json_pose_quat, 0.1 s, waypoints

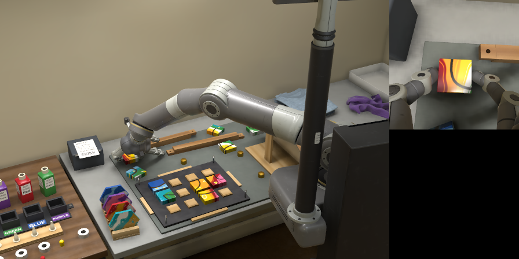R 763 497 32, 58 12 -81, 20 -98 0, 54, tips 0 -38 176, 30 125 157, 0 39 179, -30 125 157. Base. Camera -1204 769 1363, 82 -22 -52, -27 -96 -1
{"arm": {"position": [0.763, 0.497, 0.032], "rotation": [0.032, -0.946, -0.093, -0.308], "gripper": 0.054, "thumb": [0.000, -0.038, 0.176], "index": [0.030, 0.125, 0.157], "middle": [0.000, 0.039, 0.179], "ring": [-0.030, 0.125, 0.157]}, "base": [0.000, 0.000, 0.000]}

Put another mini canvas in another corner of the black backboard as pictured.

{"arm": {"position": [0.763, 0.496, 0.031], "rotation": [0.029, -0.946, -0.094, -0.308], "gripper": 0.039, "thumb": [0.000, -0.035, 0.176], "index": [0.030, 0.124, 0.157], "middle": [0.000, 0.037, 0.178], "ring": [-0.030, 0.124, 0.157]}}
